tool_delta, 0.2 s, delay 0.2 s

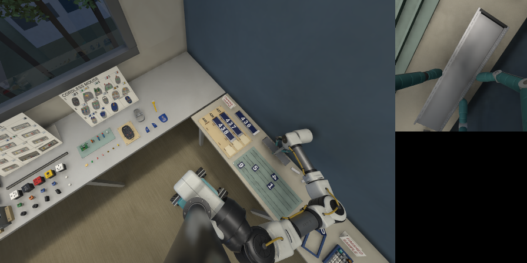R 569 1114 292, 0 100 1, 80 0 60, 61, tips 0 -43 197, 27 20 198, -27 20 198. Base. Camera 1144, 0 93 36, 100 1 0

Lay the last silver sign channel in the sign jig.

R580442483500500500485t500513498i496490499m503490498 B500500500
